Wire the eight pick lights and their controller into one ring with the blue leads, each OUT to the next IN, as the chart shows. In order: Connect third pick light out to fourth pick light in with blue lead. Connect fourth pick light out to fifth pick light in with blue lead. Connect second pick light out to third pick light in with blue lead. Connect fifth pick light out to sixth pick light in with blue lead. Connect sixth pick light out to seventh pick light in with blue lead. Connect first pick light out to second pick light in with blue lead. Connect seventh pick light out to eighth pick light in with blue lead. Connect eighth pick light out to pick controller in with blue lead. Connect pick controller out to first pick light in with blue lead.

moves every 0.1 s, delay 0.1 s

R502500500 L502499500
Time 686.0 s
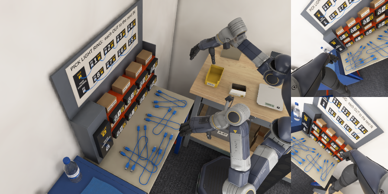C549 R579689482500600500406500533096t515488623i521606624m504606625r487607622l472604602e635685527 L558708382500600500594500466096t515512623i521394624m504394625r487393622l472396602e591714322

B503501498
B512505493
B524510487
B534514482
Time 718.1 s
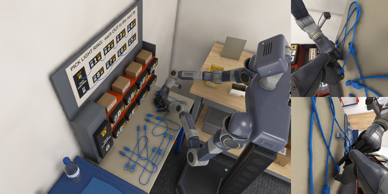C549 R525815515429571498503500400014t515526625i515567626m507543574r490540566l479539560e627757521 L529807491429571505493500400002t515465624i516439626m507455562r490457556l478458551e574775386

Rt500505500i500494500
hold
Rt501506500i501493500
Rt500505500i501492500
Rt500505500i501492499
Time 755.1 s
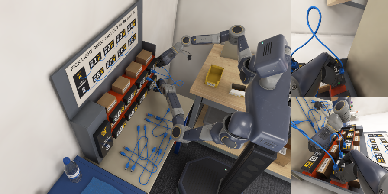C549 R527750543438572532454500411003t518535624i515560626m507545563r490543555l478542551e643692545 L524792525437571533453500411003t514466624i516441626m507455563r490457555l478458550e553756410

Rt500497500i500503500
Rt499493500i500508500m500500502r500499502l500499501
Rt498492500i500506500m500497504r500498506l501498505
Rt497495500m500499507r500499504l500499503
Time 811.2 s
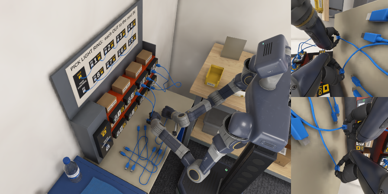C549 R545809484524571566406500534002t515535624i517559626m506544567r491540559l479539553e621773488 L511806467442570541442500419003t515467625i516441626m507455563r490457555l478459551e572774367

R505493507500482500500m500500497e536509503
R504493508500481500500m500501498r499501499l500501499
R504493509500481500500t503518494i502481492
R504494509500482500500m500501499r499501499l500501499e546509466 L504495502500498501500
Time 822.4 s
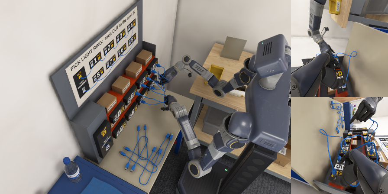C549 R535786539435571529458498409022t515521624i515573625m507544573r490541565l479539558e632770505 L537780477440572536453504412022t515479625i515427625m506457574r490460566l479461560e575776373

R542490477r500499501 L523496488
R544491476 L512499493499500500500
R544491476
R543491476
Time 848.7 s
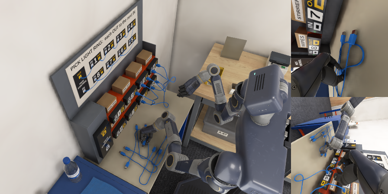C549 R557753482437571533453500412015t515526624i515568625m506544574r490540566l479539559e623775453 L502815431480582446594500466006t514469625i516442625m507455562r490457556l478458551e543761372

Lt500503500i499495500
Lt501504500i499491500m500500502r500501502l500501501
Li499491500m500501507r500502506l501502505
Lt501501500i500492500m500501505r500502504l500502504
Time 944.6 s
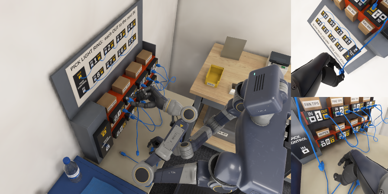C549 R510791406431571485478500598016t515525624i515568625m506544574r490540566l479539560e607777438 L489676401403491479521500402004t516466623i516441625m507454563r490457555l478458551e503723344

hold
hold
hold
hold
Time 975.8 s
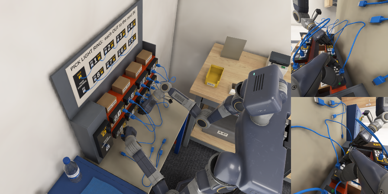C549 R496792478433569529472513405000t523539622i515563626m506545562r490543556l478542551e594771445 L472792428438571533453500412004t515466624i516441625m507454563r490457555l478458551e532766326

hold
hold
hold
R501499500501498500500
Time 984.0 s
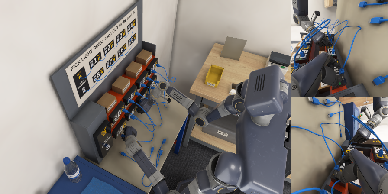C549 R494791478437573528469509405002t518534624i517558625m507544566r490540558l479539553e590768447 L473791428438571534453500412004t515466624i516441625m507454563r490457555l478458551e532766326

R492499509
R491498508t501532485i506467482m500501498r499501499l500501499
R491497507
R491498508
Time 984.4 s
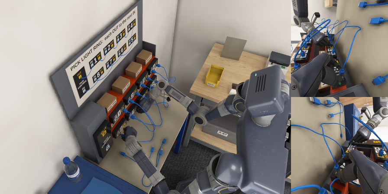C549 R493791479437573526471509405001t520536623i517559625m507544563r490541557l479540552e588767448 L473791428438571534453500412004t515466624i516441625m507454563r490457555l478458551e532766326

R495499508r500502499l500501500
R498499504500504502500
R500500500498506503500
R502500497496507503500
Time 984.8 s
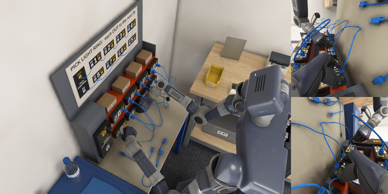C549 R492791479437573527469509405001t520537623i515561625m507545563r490543556l478541551e588767448 L473791428438571534453500412004t515466624i516441625m507454563r490457555l478458551e532766326

R504500496495507503500
R504500496496504502500
R503500497
hold
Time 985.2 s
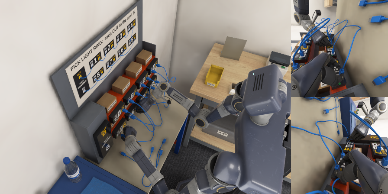C549 R493791479437572528461502408001t517536624i516560625m507545563r490543556l478541551e591770445 L472792429438571533453500412004t515466624i516441625m507454563r490457555l478458551e532766326

hold
Rt502531486l500501500 L499499499501500499500
Rt501521492i505475489m500500502r500499502l500500501 L497498500501501497500
Rt499501498i501496497m500499504r500498505l501498505 L496498501500502498500
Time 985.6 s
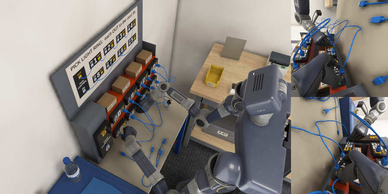C549 R493791479437572528461502408002t517536624i516560625m507545563r490543556l478541551e591770445 L472792428438571534453501412004t515466624i516440625m507454563r490457555l478458551e532766326

Rt499487501i500511500m499499509r500496507l501498504 L496499502499503501500
Rt498486500i499513500m499499506r500498507l501498506 L496499502497504502500
Rt499486501i499514501 L496499502495505503500
Rt500494500i500505500m500500502r500501503l500500503 L494498502495505503500
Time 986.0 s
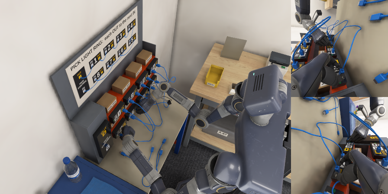C549 R494791478437572528461502408015t515526624i515568625m506544570r490540563l479539556e592770445 L470791429440572535449499414004t515466624i516441625m507454563r490457555l478458551e528763328

Rt500499500m500500502r500500502 L492498502496505502500t501485494
Rm500500502 L491498502t501482493i503517494r499500500
Ri500499500m500500502 L490498501499501501500t500479491i503520492
Rm500500502 L490499500t500477490i504524489
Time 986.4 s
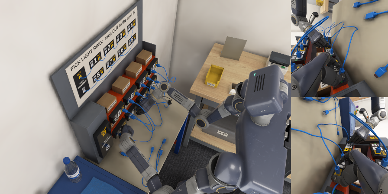C549 R494791478437572528461502408023t515521624i515573625m506543572r490540566l478539559e592770445 L468791430441573535443493418003t518465623i516440625m507454563r490457555l478458551e524760330

L490500500t499475489i506528487
L490498501t499473487i506531484
L490497502
L490498501t498473487
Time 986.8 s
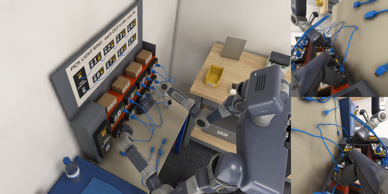C549 R494791478437572528461502408022t515521624i515573625m506543574r490540566l478539559e591770445 L467791430441573535442492419002t519463622i516440625m507454563r489457556l478458551e523759331

L491500499
L496500498503497501500
L501500499504495499500e506505495
L504500499505493498500
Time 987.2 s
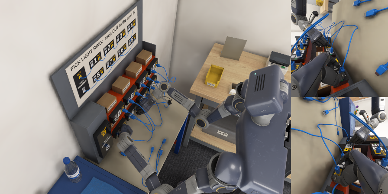C549 R494791478437572528461502408022t515521624i515573625m506543574r490540566l478539559e591770445 L467791431441572535443493418002t519463622i516439625m507454563r489457556l478458551e523759331

L506500498505493498500
L506500498t499476489i505529486
L505499499501499499500t499481492i504524489
Lt501477490i505527487
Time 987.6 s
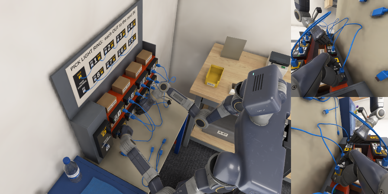C549 R493792478437572528461502408022t515521624i515573625m506543574r490540566l478539559e591770445 L467792430440572535450500413002t515464623i516440625m507454563r489457556l478458551e527762329

Lt502474488i506530485
Lt503472487i506531484
Lt503470486i507533483
R502498499
hold
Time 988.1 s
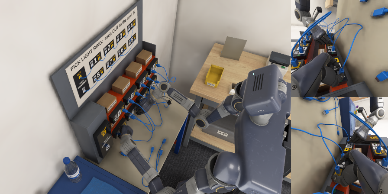C549 R493792478437572528461502408022t515521624i515573625m506543574r490540566l478539559e592770445 L468792430440572535451501413002t514465623i516440625m507454563r489457556l478458551e527762329

R502499499
hold
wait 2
R509491496 Lt501484494i503517493
R518484492500501500500 Lt501500500i500501500
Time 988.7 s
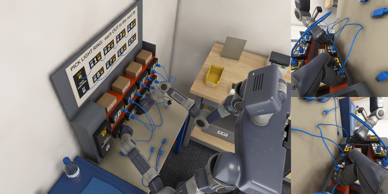C549 R494791478437572528461502408022t515521624i515573625m506543574r490540566l478539559e592770444 L468792430440572535451501413002t514465623i516441625m507454563r489457556l478458551e527762329

R528484487500503500500 Lt500501500i500499500
R536487482500505501500 Lt500502500i500498500
R543490478500508502500 Lt500503500i500497500
R546492476499509502500 L503498498t501508500i500492500m500500502r500501502l500501501
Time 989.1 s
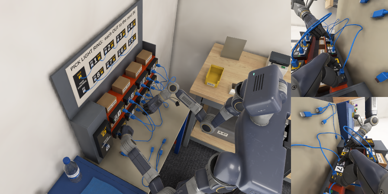C549 R507785472438571532456501410022t515521624i515573625m506543574r490540566l478539559e600775439 L468791430440572535450501413007t514468623i516438625m507454563r489457556l478458551e527762328

R541495478499509501500 L507493495t501511500i500491500m500502506r501504504l501503503
R532498483499509501500 L513488490t501508501m500501504r500501505l501502505
R520500488499511500500 L518490480500500501500i499496500m500501508r500501503
R510501493500514500500 L520496470500501501500r500499505l500500502
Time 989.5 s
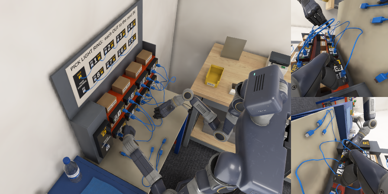C549 R523783464442571540443500418022t515521624i515573625m506543574r490540566l478539559e618780428 L472788427440572535450501413021t515478624i516429625m507456567r490459560l479461555e529764326

R506501494500517500500 L514510466501502501500m500500505l500499503
R506501494500518500500 L504523467e527512484
R505502495500519500500 L493535476m500500502r500500502l500500503e516506491
R504503495500519500500 L485540486
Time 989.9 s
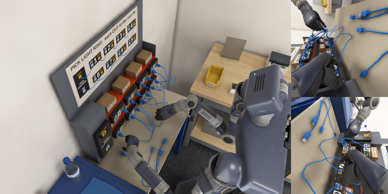C549 R526784462454571553424500435022t515521624i515573625m506543574r490540566l478539559e628780424 L476794413439571537449501414022t515478624i515428625m507456573r490459564l478460558e541770318

R504503495500519500500 L488536494r500501501
R504503495500519500500 L495525498499500501500r500501501l501500501
R504503494500519500500 L499513499
R504504493500519500500
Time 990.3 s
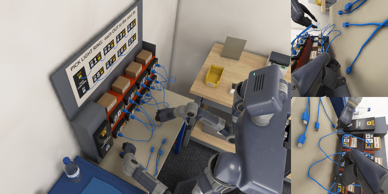C549 R528785460471571564409500459022t515521624i515573625m506543574r490540566l478539559e633779423 L472808411439571536449500414021t515478624i515428625m507456574r490460566l479461560e543771319

R505506491500519500500
R505507489500520500500
R505507487501520500500 L501499500
R505508485501519500500
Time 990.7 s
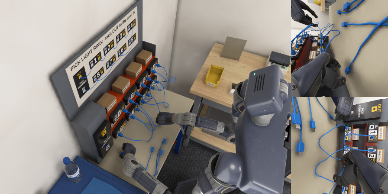C549 R531788456491571570401500487022t515521624i515573625m506543574r490540566l478539559e633779425 L471808411439571536449500414021t515478624i515428625m507456574r490460566l479461560e543771319

R505510484500519501500
R505510483500520501500
R505510483500520500500
R504510484500519500500
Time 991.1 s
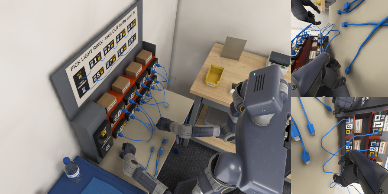C549 R533792449511571570401499516022t515521624i515573625m506543574r490540566l478539559e626780427 L472808411439571536449500414021t515478624i515428625m507456574r490460566l479461560e543771319

R503510486499516500500
R502512486499514500500
R501520481499512500500
R500528475500510500500
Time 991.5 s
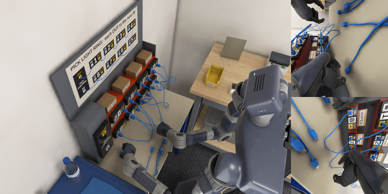C549 R535798442527571565408499539022t515521624i515573625m506543574r490540566l478539559e616779428 L471808411439571536449500414021t515478624i515428625m507456574r490460566l479461560e543771319

R499527477500508500500
R499521483499506500500
R500511491499504500500
hold
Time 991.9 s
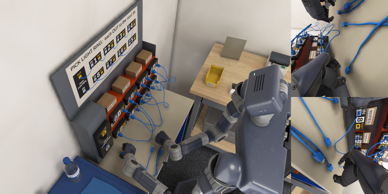C549 R534809433534571561413500549022t515521624i515573625m506543574r490540566l478539559e609778426 L471808410439571536449500414021t515478624i515428625m507456574r490460566l479461560e543771319

hold
R501500501
hold
hold
R500500501 L501499501
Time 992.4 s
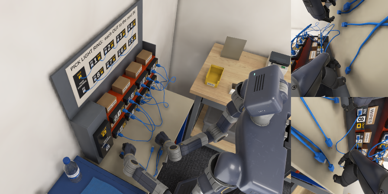C549 R534809433535571561413500550022t515521624i515573625m506543574r490540566l478539559e608778426 L471808411439571536449500414021t515478624i515428625m507456574r490460566l479461560e543771319

hold
L501499501
R501500500
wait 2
R501506500t500505500i499496500 L501505500t500495500i500504500
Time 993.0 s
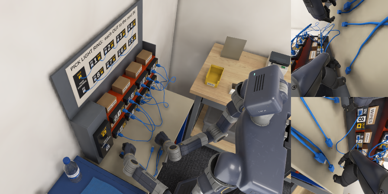C549 R534809433535571561413500550022t515521624i515573625m506543574r490540566l478539559e608778426 L471808411439571536449500414021t515478624i515428625m507456574r490460566l479461560e543771319

R501513499 L502510500501500500500
R501515499501500499500i500496500 L502511501i500505500
R501512500t500502500i500497500 L501510500t500496499i501504499m499500499
R501507500t501512497i502487497m500500498r500500498l501500499 L501510500t501489497i502511497m500500497r500500498l500500498
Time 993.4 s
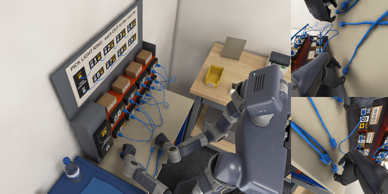C549 R534814433535571561413500550016t515525624i515570625m506543574r490540566l478539559e608778426 L471812411439570537449500414015t515474624i515431625m507456574r490460566l479461560e544772320

Rt500503499i500497499m500501500r500500499l501500500 L502509500t500498500i500503500m499500500r500500499l500500499
Rt501510498i501490498m500500498r500501498l500500498 L502505500t500494499i500506499m500500499r500500498l500500498
Rm500500497r500500497l500500497 Lt500496499i500504499m500500497r500500497l500500497
Rt501507499i501493499 Lt500499500i500502500l501500497
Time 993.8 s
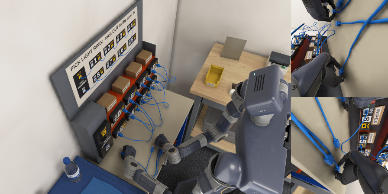C549 R534815433535570562413500550006t515532623i516563624m506544573r490540565l479539558e608778426 L472815411439570537449501414006t515468623i516438624m506456573r490460565l479461558e544772321

Rt500497501i500502501m500500497r500500497l501501498 Lt500505501i499496501m500500497r500500497
Rt500499500i501500500m500500497r500500497l501501498 Lt501502501i500498501m500500499r500499499
Rt501509497i501491497m500500497r500501498l500501498 Lt501492498i501507498
Rt503523491i504480491r500501498 Lt503478493i504520493m500500499r500499499l500499500
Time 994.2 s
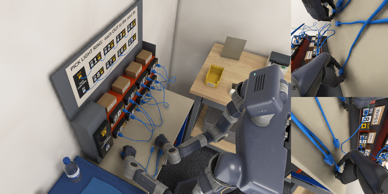C549 R534815433535570562413500550006t515532623i516561624m506544569r490540561l479540555e608778426 L472815411439570537449501414008t514470624i515438624m506456569r490460561l479461556e544772321

Rt504528488i505473487m500500497r500501498l500501498 Lt505468486i506530486m500500497r500499498l500499498
R502499501t503523490i504477489r500501497 L501499500t504471487r500500497
R504496507t504527488i504472486m500501497l500501498 L501492499i505529485m500500497r499500497l500500498
R505489514t503524490i505475489r500501498l500501498 L502481498499500500500t503474489i505526488m500500497l500500498
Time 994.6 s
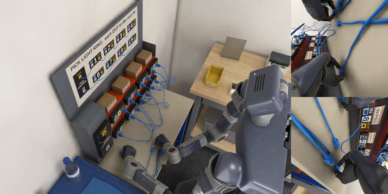C549 R534815433535571561413500550002t515535622i516560624m506544565r490541558l479541553e608778426 L472815411439570537449501414002t515465623i516440624m506456567r490459560l479460554e544772321

R506483519499499501500t502517494i503482493m500501498r499501498 L502475498t502482493i503519492r500499498l500499498
R505478522499498501500t501510497i502490497m500501498 L502474497t502489496i502512496m500500497r500499498l500499498
R503472524500496500500t501512496i502488496r499501499 L501474495m500499498e495496493
R501469523501494500500t502511497i502489497 L500475493r500499499l500499499e495496492
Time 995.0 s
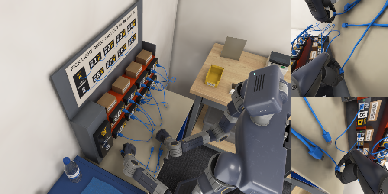C549 R536809440534571561412500548003t515534623i516560624m506545563r490542556l478542551e613779427 L472806410439571536449500414002t515465623i516440624m507456564r490458557l478459552e544771319

R499472514501492500500t502512496i502487496 L499476491500499500500e496496493
R500477504500491500500t502511497i502489496m500500501 L499476490
R499476494500487500500t501513496i502487495 L498476489
R498474487501483500500 L497477490500499500500
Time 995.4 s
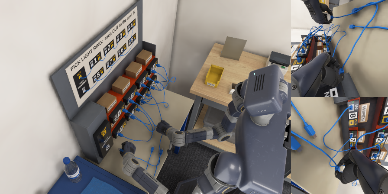C549 R535797447527571565408500538004t515534623i516560624m506545562r489543556l478542551e617779428 L471796406439571536450500414003t515466623i516440624m507455562r490458556l478458551e542770316

R496475483501482501500 L494482491
R495477481500482501500 L491488492500498500500
R494483479500482500500 L487497495500498500500
R492488478500482500500 L486503499500498500500
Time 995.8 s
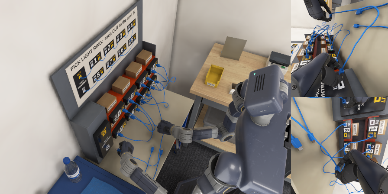C549 R532786440508571570401499513004t515534623i516559624m507545563r489543556l478542551e620780428 L468788402438571535451500413003t515466623i516440624m507455562r490458556l478458551e540768314

R490493477500482500500 L487504502
R489497476500481500500 L488502503
R489500476500481500500 L490501504
R489501477500482500500t502515495i502486495 L491499505500499501500
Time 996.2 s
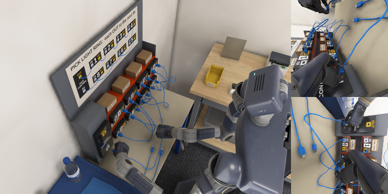C549 R527783430489571570401500485004t515534623i516559624m507545563r489543556l478542551e621780428 L462790402438571533453500412003t515466623i516440624m507455562r490458556l478458551e536766315

R489503480500482501500t502513496i502488496 L495499503
R489505484500482501500 L499499501
R491508489499481500500t502517494i502484494
R492509495499481500500t502520493i503480492
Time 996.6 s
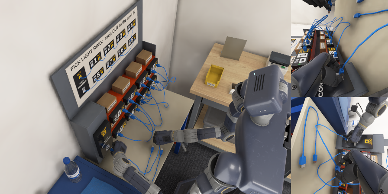C549 R521784421470570565409500458003t515534623i516560624m507545563r489543556l478542551e623780428 L459790403437571533454500411003t515466623i516440624m507455562r490458556l478458551e534765316

R493510500500482500500t503523491i504477490 Lt501489497r499499500
R494511503500482500500t503526489i505474488
R494511505500481500500t504529487i505472486
R494511507500481500500t504530486i505471485 Lt501487496i502513496
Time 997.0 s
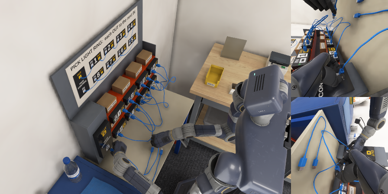C549 R516789419454571554424500435003t515535623i516559624m507545563r489543556l478542551e627780427 L459790403437570533453500411004t515466623i516440624m507455562r490457556l478458551e534765316

R494509508500483501500
R492507508500485501500
R486505510500490500500t503523491i503477490
R479505514500494500500t503515495i502484494m500500499r500501499l500500499
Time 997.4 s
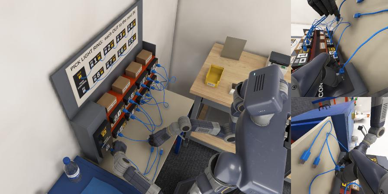C549 R512793422442570540443500418002t515535623i517559624m507545563r489543556l478542551e628780427 L459790403437570533453500411003t515466623i516440625m507455562r489457556l478458551e534765316

R472503516500496500500t502512496i500487495
R469499519499497500500
R468498519499496500500t503514495i502485494l500500501
R469498519500496500500t502520493i503481493m500500501r500500501
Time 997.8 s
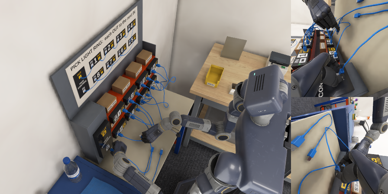C549 R500794429439571536449500414003t515534623i516560624m507545562r490544555l478542550e615779430 L459790403437571533454500411003t515466623i516440625m507455562r489457556l478458551e534765316

R472497518t501514496i502486496
R476496518500498501500t502518494i503483494
R481495516t502516495i503484494l501500500
R485495515t502515496i502485495
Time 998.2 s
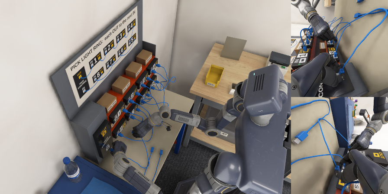C549 R487794437437571533453499412003t515534624i516560625m507545562r490544556l477542551e602776435 L459790403437570533453500411003t515466623i516440625m507455562r489457556l478458551e534765316

R487495514t502515495e483494504
R489495512
R495497507
hold
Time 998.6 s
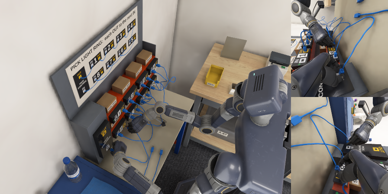C549 R481792443437570533453499412003t515535624i516560625m507545563r490544556l478542551e595773437 L459790403437571533454500411003t515466623i516440625m507455562r489457556l478458551e534765316

hold
hold
R501499500
hold
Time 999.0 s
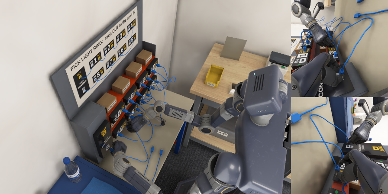C549 R480792444437570533453499412003t515535624i515560625m507545563r490544556l478542551e595773437 L459790403437570533453500411003t515466623i516440625m507455562r489457556l478458551e534765316

hold
R501499499
hold
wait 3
L500499501501501498500
